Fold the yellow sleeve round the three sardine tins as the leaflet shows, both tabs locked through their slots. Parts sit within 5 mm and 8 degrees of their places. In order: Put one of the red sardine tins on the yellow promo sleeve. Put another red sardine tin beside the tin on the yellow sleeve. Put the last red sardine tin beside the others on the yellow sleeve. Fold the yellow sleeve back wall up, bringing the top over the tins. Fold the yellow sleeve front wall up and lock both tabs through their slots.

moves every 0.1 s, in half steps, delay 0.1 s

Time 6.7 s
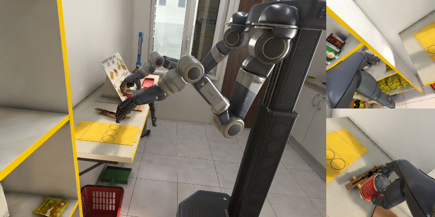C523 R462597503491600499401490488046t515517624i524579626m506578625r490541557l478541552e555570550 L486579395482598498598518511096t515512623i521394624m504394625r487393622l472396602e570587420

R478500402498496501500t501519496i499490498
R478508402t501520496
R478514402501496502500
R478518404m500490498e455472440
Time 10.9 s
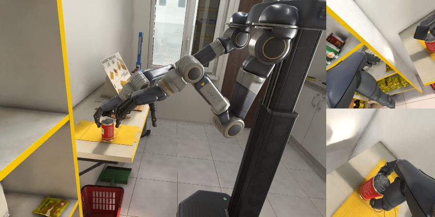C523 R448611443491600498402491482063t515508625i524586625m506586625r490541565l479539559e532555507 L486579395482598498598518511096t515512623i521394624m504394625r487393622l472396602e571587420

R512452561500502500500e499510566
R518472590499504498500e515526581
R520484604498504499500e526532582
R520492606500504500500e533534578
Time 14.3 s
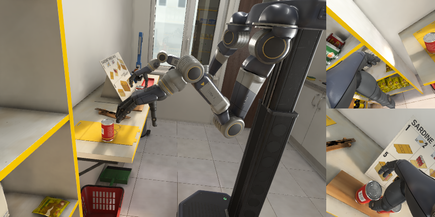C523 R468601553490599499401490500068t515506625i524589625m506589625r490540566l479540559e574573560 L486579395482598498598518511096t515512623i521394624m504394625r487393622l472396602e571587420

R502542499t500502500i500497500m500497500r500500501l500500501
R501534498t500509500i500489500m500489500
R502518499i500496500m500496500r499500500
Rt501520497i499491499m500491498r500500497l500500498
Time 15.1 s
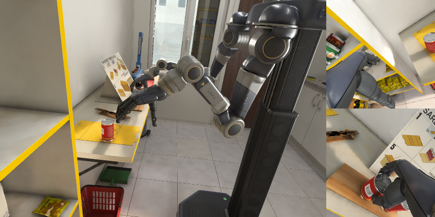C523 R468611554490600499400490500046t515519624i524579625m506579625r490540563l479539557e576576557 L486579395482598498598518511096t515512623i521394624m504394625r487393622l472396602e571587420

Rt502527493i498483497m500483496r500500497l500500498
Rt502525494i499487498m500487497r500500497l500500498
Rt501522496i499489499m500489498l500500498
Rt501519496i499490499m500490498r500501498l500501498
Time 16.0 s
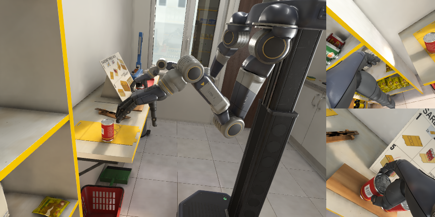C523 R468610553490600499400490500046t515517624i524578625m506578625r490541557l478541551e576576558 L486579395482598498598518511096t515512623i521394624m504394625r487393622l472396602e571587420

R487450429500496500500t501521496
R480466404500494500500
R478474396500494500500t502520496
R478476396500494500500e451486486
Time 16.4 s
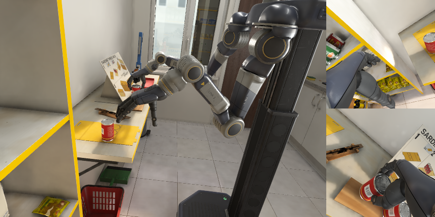C523 R465600540490600499401490497046t515517624i524578626m506578625r490543556l478542551e569573558 L486579395482598498598518511096t515512623i521394624m504394625r487393622l472396602e571587420

R479480398500494500500e448484485
R479482398499494502500t501519497e446484477
R479486398498494501500e447482471
R479490398500494500500e445480465
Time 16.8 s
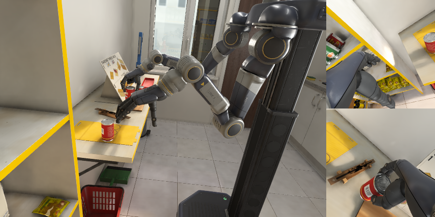C523 R460596517490600498401490493046t516517625i524578626m506578625r490543556l478542551e558570554 L486579395482598498598518511096t515512623i521394624m504394625r487393622l472396602e570587420

R480494396501494502500e446480461
R480502396501494502500e449480456
R479508398500494500500t501518497i498492499m500492498e452480451
R480518402498494501500e456482445
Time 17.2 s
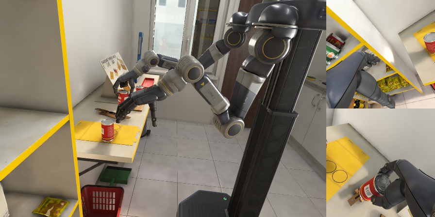C523 R455595494490600498401490488046t516516625i524578626m506578625r490543556l478542551e546566545 L486579395482598498598518511096t515512623i521394624m504394625r487393622l472396602e571587420

R482528403498494501500e464484441
R485532413501494502500e470484444
R489528428501494502500
R494518454
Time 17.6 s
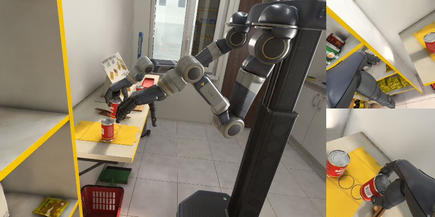C523 R450601473491600498402490484046t516516625i523578626m506578625r490543556l478542551e538562533 L486579395482598498598518511096t515512623i521394624m504394625r487393622l472396602e571587420

R499508482
hold
hold
hold
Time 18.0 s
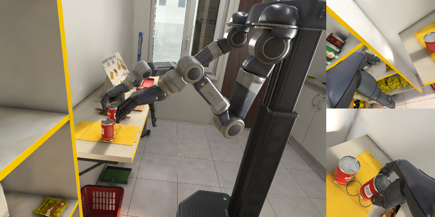C523 R449604466490599498402490482046t516516625i523578626m506578625r490543556l478542551e536561528 L486579395482598498598518511096t515512623i521394624m504394625r487393622l472396602e571587420

hold
hold
R503498503
hold
hold
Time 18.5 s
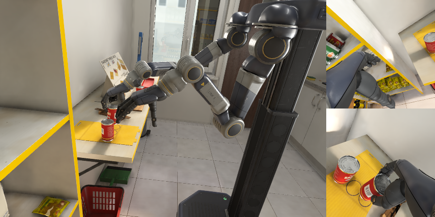C523 R449604467490599497402490482046t516516625i523578626m506578625r490543556l478542551e536561528 L486579395482598498598518511096t515512623i521394624m504394625r487393622l472396602e571587420

hold
R504510482
R504524462499500498500
R503528458
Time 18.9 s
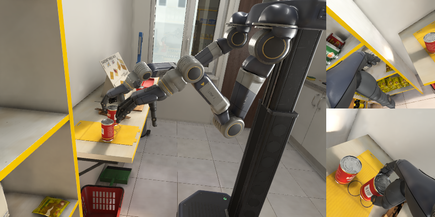C523 R449607464491600497402490482046t516516625i523578626m506578625r490543556l478542551e536561527 L486579395482598498598518511096t515512623i521394624m504394625r487393622l472396602e571587420

R503524464499498498500
R502520477
R501516489t500514498i500493499m500494499
R502510499t500505500i500498500m500498500
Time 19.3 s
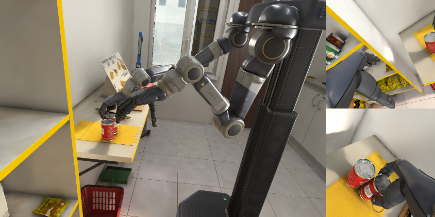C523 R449612457492600497402492482046t516516625i523578626m506578625r490543556l478542551e535560520 L486579395482598498598518511096t515512623i521394624m504394625r487393622l472396602e571587420

R504504501t500499500i500501500m500501500
Rt500498500i499502500m500502500
Rt500497500i499503500m500503500
Rt500496500i500504500m500504500
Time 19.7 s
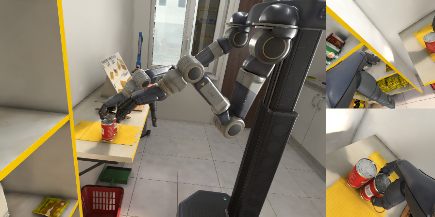C523 R449613457492600497402492482051t515514625i523580626m506580626r490543556l478542551e535560520 L486579395482598498598518511096t515512623i521394624m504394625r487393622l472396602e571587420

Rt500496500i500504500m500504500r500500503l501498502
Ri500502500m500502500r500499504l501497503
R502492501t500496500i500503500m500503500r500498507l500499504
R502466501t500495500i500505500m500505500r500499504l500499503
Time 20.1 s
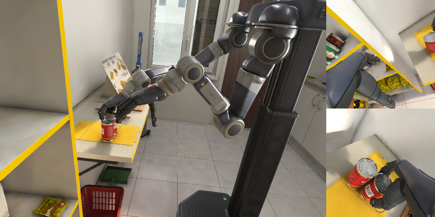C523 R449613457492600497402492482059t515510625i523584626m506584625r490542559l479539554e535560520 L486579395482598498598518511096t515512623i521394624m504394625r487393622l472396602e571587420

R502440508i500504500m500504500r499501503
R507442540t500495500i500504500m500504500r500500502l500500502e498496540
R513458573r500500502l500500502e513508563
R517476593500498500500e527520571
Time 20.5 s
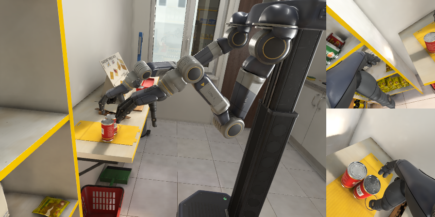C523 R450603462492600497402491482070t515504625i523589626m506589626r490541564l478539557e534560524 L486579395482598498598518511096t515512623i521394624m504394625r487393622l472396602e571587420

R519488601r500499501l501500502e537524569
R519494603500498500500r500499501e542524565
R519496603500498500500r500499501l500500502e543520559
R519496601500498500500l500500501e544516555
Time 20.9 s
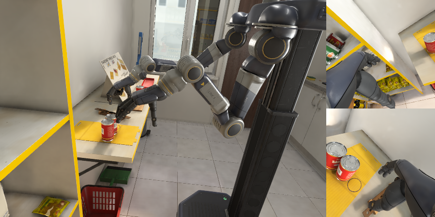C523 R453600484491600497402491480072t515503625i523590626m506590625r490540565l479539559e542565539 L486579395482598498598518511096t515512623i521394624m504394625r487393622l472396602e570587420

R519494601
R519494603500498500500
R519494603
R517496601500498500500
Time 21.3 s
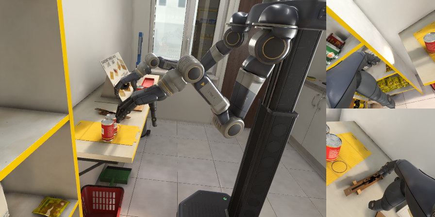C523 R457599507491600496403490479072t515503625i523590626m506590625r490540566l479539560e553569551 L486579395482598498598518511096t515512623i521394624m504394625r487393622l472396602e570587420

R517494601e535498538
R519494601502498499500e533494539
R519494601
R519494601500498500500
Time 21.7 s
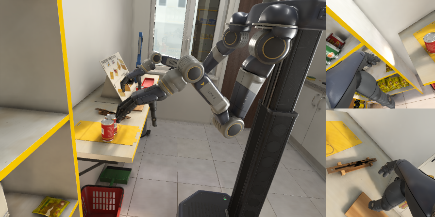C523 R461599529491600497403490477072t515503625i523590626m506590625r490540566l479539560e562569559 L486579395482598498598518511096t515512623i521394624m504394625r487393622l472396602e570587420

R517492601500498500500
R517492601500498500500
R519494601500498500500e520484530
R519494601501498502500
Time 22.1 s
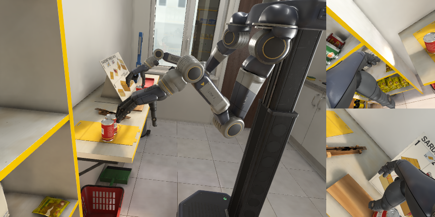C523 R464597552491599496403490476072t515503625i523590626m506590625r490540566l479539560e568568564 L486579395482598498598518511096t515512623i521394624m504394625r487393622l472396602e570587420

R518494597
R516494583500498500500
R513494565
R507496533
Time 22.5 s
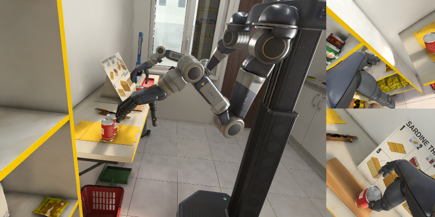C523 R468596572490599496404489475072t515503625i523590626m506590625r490540566l479539560e572565570 L486579395482598498598518511096t515512623i521394624m504394625r487393622l472396602e570587420

hold
R501498498
hold
hold
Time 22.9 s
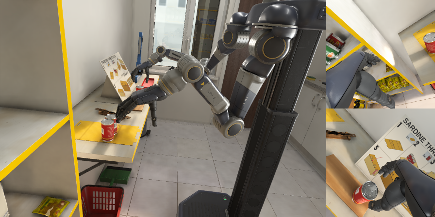C523 R468596575490599496404489474072t515503625i523590626m506590625r490540566l479539560e572564571 L486579395482598498598518511096t515512623i521394624m504394625r487393622l472396602e570587420

hold
hold
R503498495
hold
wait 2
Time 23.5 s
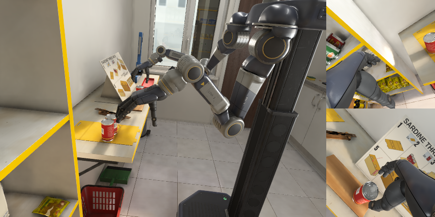C523 R468596575490599496404489475072t515503625i523590626m506590625r490540566l479539560e572564571 L486579395482598498598518511096t515512623i521394624m504394625r487393622l472396602e570587420

R502518499t500499500i500501500m500499500
R501540498t500506500i500497500m500496499r500500499l500500499
R501548498502500499500t500501500i500498500m500497500r500500501l501500500
R501546498t500506500i500493500m500493500r500500501e502508493
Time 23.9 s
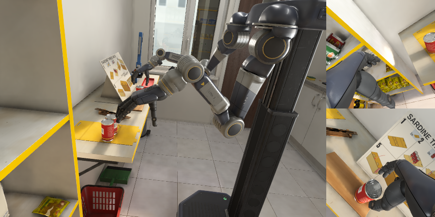C523 R468602575490599496404490475068t515505625i523589626m506587625r490540565l479539559e572565569 L486579395482598498598518511096t515512623i521394624m504394625r487393622l472396602e570587420

R503544497t500509499i500489499m500488500l500500501
R503536497i500490500m500489500
R501520498t500510500i500495500m500495500
Rt500499500i500496500m500501500
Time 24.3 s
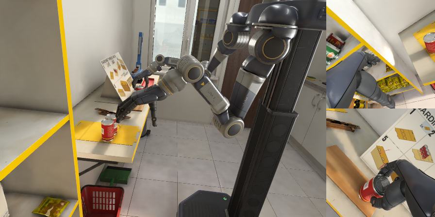C523 R468611574490599497404490474050t515513624i523578625m506577625r490540566l479539560e573568567 L486579395482598498598518511096t515512623i521394624m504394625r487393622l472396602e570587420

Rt500512499i500494499m500493498r500500498l500500498
Rt501525495i499488498m500486496r500500497l501500497
R504494499t503535491i498483497m499482495
R509468502500504500500t503532492i498485497m499484495r500500497l501501497
R518444504500510500500i499484497m500483495r500500497
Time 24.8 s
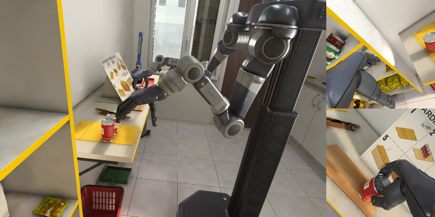C523 R468611574491600497404490474046t515515624i524576625m506576625r490540564l479539557e573568567 L486579395482598498598518511096t515512623i521394624m504394625r487393622l472396602e570587420

R536448511500520500500t502528493i499485497m500485496r500500497l500500498
R554466517500530500500t501525495i499487498m500487497r500500497l500500498
R560476521500536500500t501521496i499489498m500489497l500500498
R560480521500536500500t501518497i499491499m500490498r500501497l500501498
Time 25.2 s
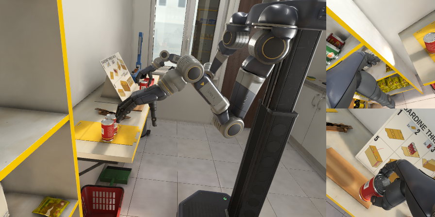C523 R475602577490600498401490489046t516515624i524576625m506575625r491540560l479540555e580570567 L486579395482598498598518511096t515512623i521394624m504394625r487393622l472396602e570587420

R560482521500534500500t500516498i499492499m500492498l500501498e545524475
R559484519500534500500t500514498i499493499l500501498e540522473
R559484519500536500500r499501498e533522468
R559482519500536500500t501516498l500501499
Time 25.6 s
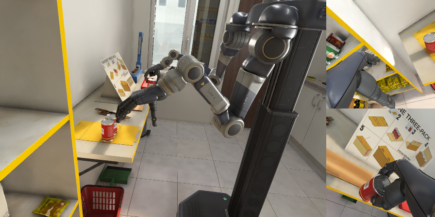C523 R488598582489599501402489516047t515514624i524576625m506575625r491541558l479541552e590576560 L486579395482598498598518511096t515512623i521394624m504394625r487393622l472396602e570587420

R560482521499536498500t501517498i499492499r499501499
R560482521499534498500t501518497m500491498r500502499
R557484520500532500500
R550486518500530500500
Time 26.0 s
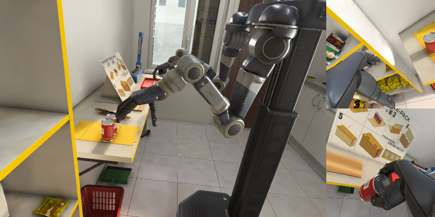C523 R501595587490599503410490542047t515514625i524576625m506575625r490542556l478542551e596581552 L486579395482598498598518511096t515512623i521394624m504394625r487393622l472396602e570587420

R529490509499518498500
hold
hold
R502498499
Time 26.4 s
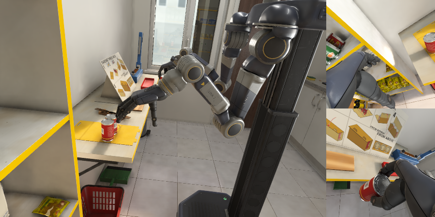C523 R508593590491599504417490555047t515514624i524576625m506576625r490543556l478542551e597583548 L486579395482598498598518511096t515512623i521394624m504394625r487393622l472396602e570587420

hold
B500500506
B501500516
B501500529
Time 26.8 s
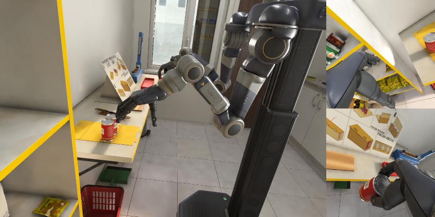C523 R507593590491600504417490554047t515514624i524576625m506576625r490543556l478542551e597583548 L486579395482598498598518512096t515512623i521394624m504394625r487393622l472396602e571587419

B502501539
B502501549
B502501557
B502501565
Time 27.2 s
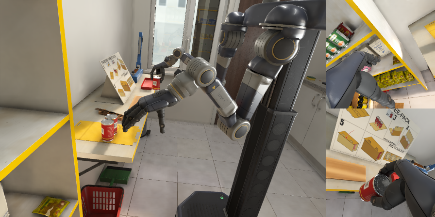C523 R493593577491600503411490544047t515514624i524576625m506576625r490543556l478542551e587583546 L494579381483598496596518523096t515512623i521394624m504394625r487393622l472396602e575587415

R504496498 B503501570
B503501574
B503501576
B503502576
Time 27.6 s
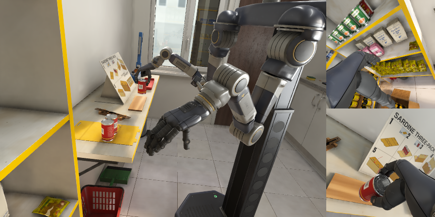C523 R471593549490600501403490524047t515514624i524576625m506576625r490543556l478542551e569583539 L514579358484598492589518543096t515512623i521394624m504394625r487393622l472396602e586587408

B504502574
B503501570
B503501565
B502501559
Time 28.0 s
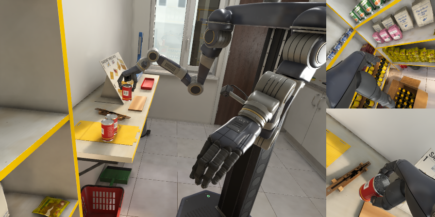C523 R454593514490600499400490502046t515514624i524576625m506576625r490543556l478542551e552583527 L539579338486598489577518562096t515512623i521394624m504394625r487393622l472396602e598587404

B502501551
B501500541
R504498502499500502500 B501500530
B501500518
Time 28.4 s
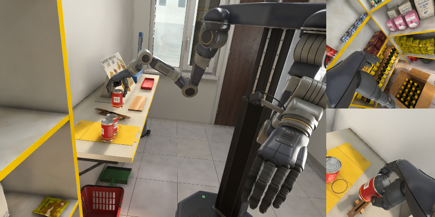C523 R448593489491600498401490486046t515514624i524576625m506576625r490543556l478542551e542583516 L560579328488598487566518573096t515512623i521394624m504394625r487393622l472396602e607587402

B501500507
hold
hold
hold
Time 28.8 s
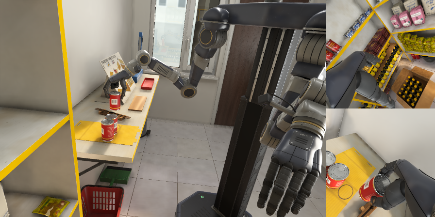C523 R447593483490599497402490483046t515514624i524576625m506576625r490543556l478542551e541583514 L564579326489598486563518575096t515512623i521394624m504394625r487393622l472396602e609587402

R503496499
hold
hold
hold
R508518481
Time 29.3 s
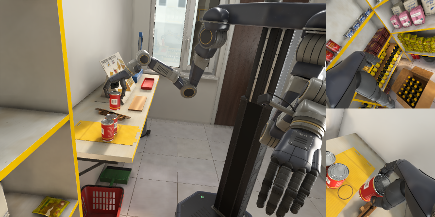C523 R447593483490599497402490483046t515514624i524576625m506576625r490543556l478542551e541583514 L564579327489598486563518575096t515512623i521394624m504394625r487393622l472396602e609587402

R514540462501500498500
R516552454
R513556459
R510554469500498500500
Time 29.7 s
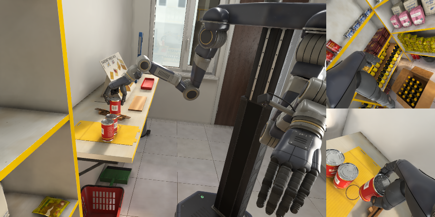C523 R448601477491600498402491483047t515514624i524576625m506576625r490543556l478542551e544585509 L564579327489598486563518575096t515512623i521394624m504394625r487393622l472396602e609587402

R504548480
R502534488
R501522494t502513498i499493499m500493498
R502512496t501505500i500498500m500498500
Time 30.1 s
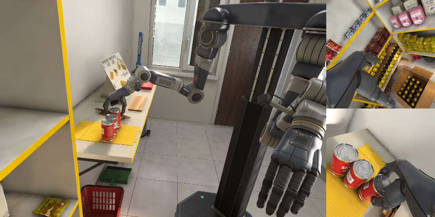C523 R449612471491600498402491482047t515514624i524576625m506576625r490543556l478542551e549587505 L564579326489598486563518575096t515512623i521394624m504394625r487393622l472396602e609587402

Rt500499500i500501500m500501500
R503502499t499498500i500502500m500503500
Rt500497500i500503500m500503500
Rt500496500i500504500m500504500
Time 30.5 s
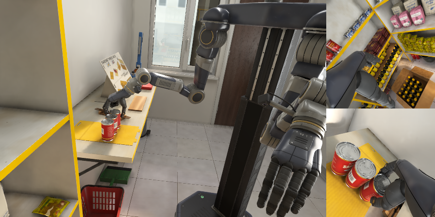C523 R449613471491600498402491482050t516512624i524578626m506577626r490543556l478542551e549587504 L564579327489598486563518575096t515512623i521394624m504394625r487393622l472396602e609587402

Rt500497500i500505500m500505500r500498504l500498504
Rt500499500l500499503
Rt500501500r500498507l501498505
R501498503r500500504l500500503
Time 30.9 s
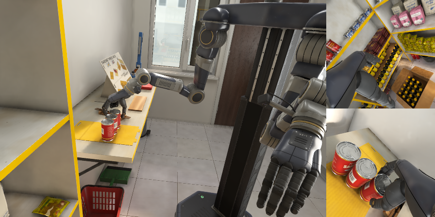C523 R449613471491600498402491482059t515509625i524583626m506583625r490541559l478540554e549587504 L564579326489598486563518575096t515512623i521394624m504394625r487393622l472396602e609587402

R501498503r500500504l500500503
Rl500500502
Rr500500502
Rr500500502l501500501
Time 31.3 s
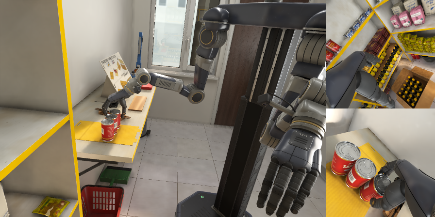C523 R449613471491600498402491482058t515510624i524584626m506583625r490541565l478540558e549587504 L564579326489598486563518575096t515512623i521394624m504394625r487393622l472396602e609587402

Rl501500501
Rr500499501 Lt505497501i500497499m500499500
Rl500499501 Lt534476501i501487494m500492499r500497499
Lt556446489i503478488m500478495r499488496l498496497
Lt551421468i505469477m500465486r497476488l494493495
Lt514414454i504475480m500469484r496473484l491487489
